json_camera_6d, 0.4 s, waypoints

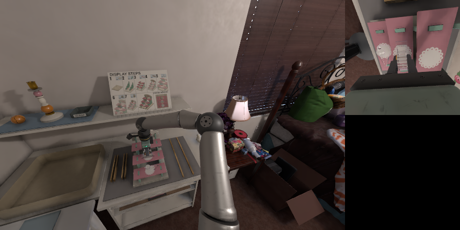R -164 241 747, 0 86 50, -26 -49 83, 22. Camera 744, 0 -86 -51
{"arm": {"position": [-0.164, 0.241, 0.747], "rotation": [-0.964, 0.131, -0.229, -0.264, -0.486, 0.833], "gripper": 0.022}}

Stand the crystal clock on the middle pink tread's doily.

{"arm": {"position": [-0.163, 0.244, 0.748], "rotation": [-0.965, 0.131, -0.229, -0.263, -0.486, 0.833], "gripper": 0.016}}
